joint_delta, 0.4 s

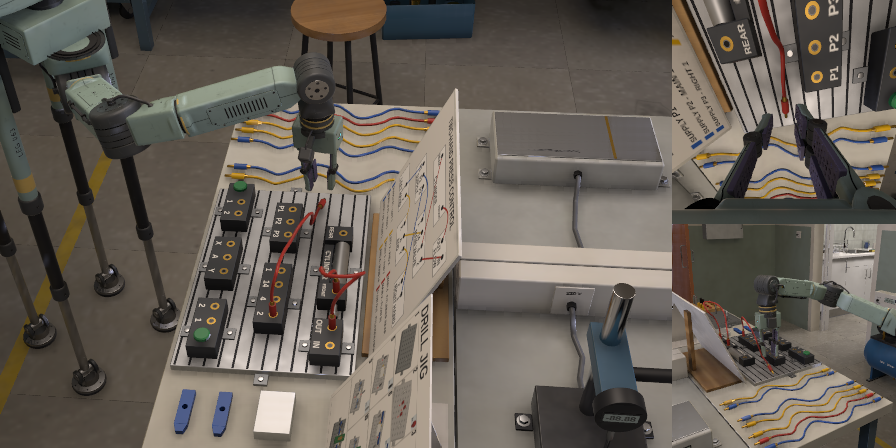R joints 29 107 -81 74 -71 101 116, 794 120 96, -3 7 -100, -92 -39 0, 28. Torso joints 575. Base. Camera 1672 -865 1199, -48 56 -68, 77 64 -2

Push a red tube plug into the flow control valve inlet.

R522457484530480465445500 B500500500
